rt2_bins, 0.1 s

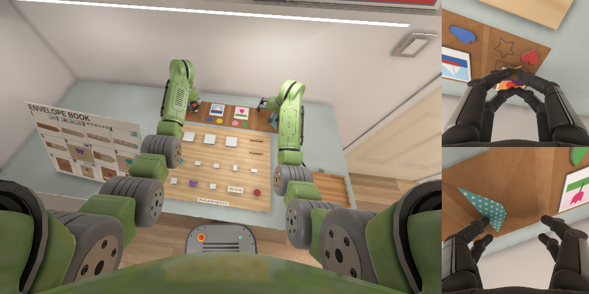R 678 -244 34, 45 2 -89, 40 89 22, 86, tips 18 -51 147, 18 51 146, -18 51 146, -18 -51 147. L 708 150 45, 26 4 -96, -12 99 0, 5, tips 18 8 146, 18 -13 147, -18 -5 146, -18 7 146. Base. Head 0 60. Camera 100 0 691, 50 0 -87, 0 -100 0

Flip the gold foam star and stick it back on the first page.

0 128 128 128 128 128 128 78 128 128 128 128 128 128 128 128 128 128 128 128 122 124 128 128 128 114 255 128 128 128 128 128 128 128 128 128 128 128 128 128 128 128 128 128
